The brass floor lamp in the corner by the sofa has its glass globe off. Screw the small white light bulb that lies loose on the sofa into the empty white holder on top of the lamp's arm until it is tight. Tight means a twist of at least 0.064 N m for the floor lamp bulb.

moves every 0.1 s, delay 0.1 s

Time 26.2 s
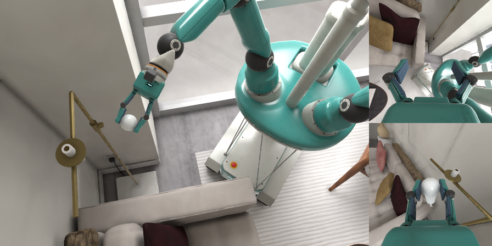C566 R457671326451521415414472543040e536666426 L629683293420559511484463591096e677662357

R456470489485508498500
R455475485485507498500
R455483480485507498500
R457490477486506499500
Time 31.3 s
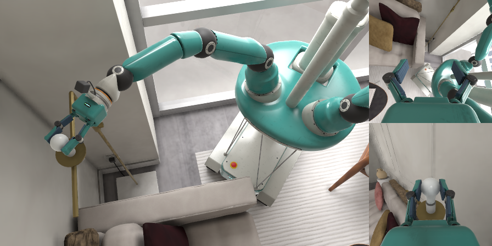C566 R423667310444492418418498557040e513687399 L629683293420559511484462591096e677662357

R501506500502515497500
R501505500502516497500
R501505500501517498500
R501505500500517499500
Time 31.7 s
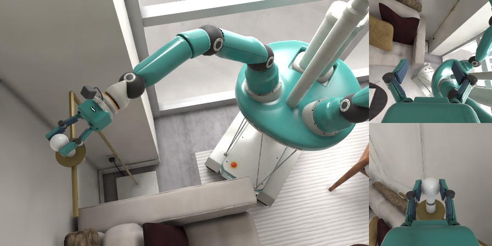C566 R423667310426496432432498574040e517683397 L629683293420559511484463591096e677662357

R501505500500517499500
R501505500500517499500
R501505500500517500500
R501505500500517500500
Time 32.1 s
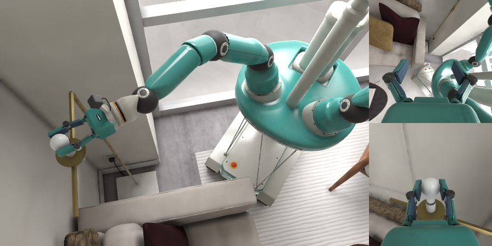C566 R423667310412496453453498588040e520685389 L629683292420560511484462591096e677662357

R501505500500516500500
R501504500500515500500
R501505500500512500500
R501505500500507499500
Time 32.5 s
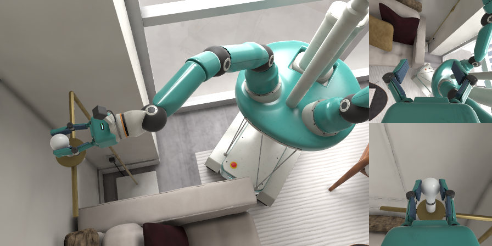C566 R423667310403496475475498597040e521692378 L629683292420560511484462591096e677662357

hold
hold
R502505500500500500500
hold
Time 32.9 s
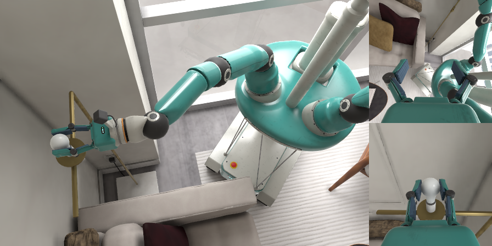C566 R423667310402496479479498598040e522694376 L629683292420560511484462591096e677662357

hold
R502505500500500500516
hold
hold
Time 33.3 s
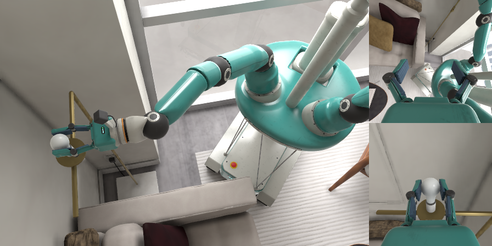C566 R423668310402496479479498598041e522693376 L629683292420560511484462591096e677662357

R501502500
hold
hold
R501503499500499500500
